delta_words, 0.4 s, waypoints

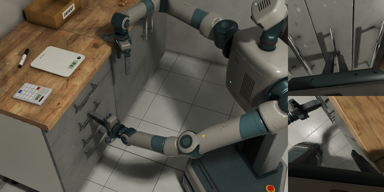R -118 1125 1334, 0 100 0, -37 0 93, 128. L -282 1300 1138, -78 8 62, -8 -100 3, 15. Camera 1330, -1 72 70, 100 1 0

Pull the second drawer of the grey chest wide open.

R right 0 tipaway 0 L right 8 down 1 near 3 close 15
